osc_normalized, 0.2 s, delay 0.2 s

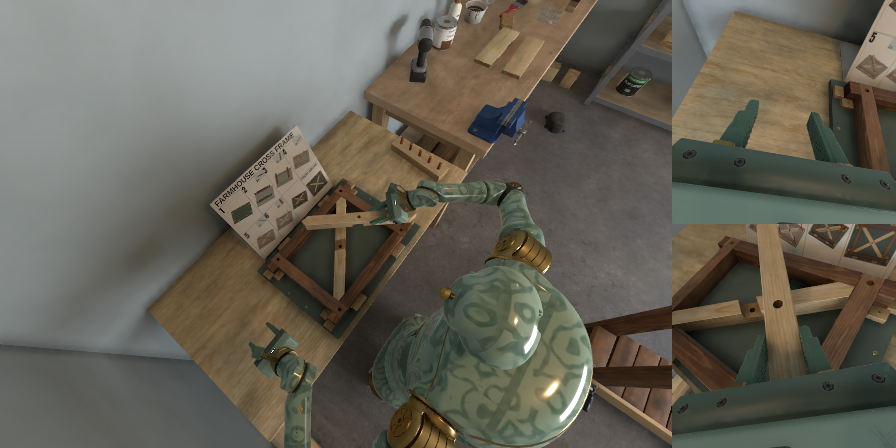R 491 -213 968, 59 52 -62, 66 -75 0, 38. L 516 318 997, 82 0 -58, 0 -100 0, 60. Base. Camera 247 231 1912, 31 -32 -89, -79 -62 -5

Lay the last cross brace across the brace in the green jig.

[0.038, 0.182, -0.083, -0.004, 0.002, 0.097, 0.50, 0.000, 0.000, 0.000, 0.000, 0.000, 0.000, -0.08, 0.000, 0.000, 0.000]
